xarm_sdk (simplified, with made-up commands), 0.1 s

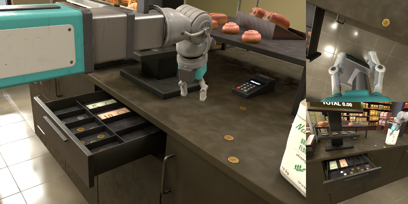R 188 -645 1200, 17 -29 -94, -86 -51 0, 39. Camera -363 -195 1499, 78 -47 -42, -49 -87 6
arm.set_servo_cartesian([188.1, -645.2, 1200.3, -179.8, -19.9, -59.7])
arm.set_gripper_position(471)

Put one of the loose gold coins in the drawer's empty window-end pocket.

arm.set_servo_cartesian([188.1, -645.3, 1172.6, -179.8, -20.7, -59.7])
